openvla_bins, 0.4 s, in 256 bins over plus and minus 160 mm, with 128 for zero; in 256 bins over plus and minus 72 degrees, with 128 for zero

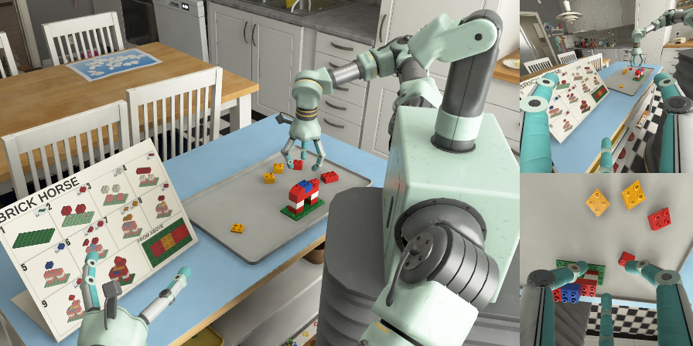R 129 -33 1447, -1 85 53, 92 -20 34, 62, tips 0 -39 146, 34 19 147, -34 20 147. L -192 179 756, 7 -41 91, 93 -31 -21, 142, tips 0 82 147, 71 -41 147, -71 -41 147. Base. Camera 1676, 1 -84 -54

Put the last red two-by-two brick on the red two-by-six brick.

128 117 186 128 149 141 111 128 128 128 128 128 128 128 128 128 128 128 128 128 128 128 255 128 128 128 128 128 128 128 128 128 128 128 128
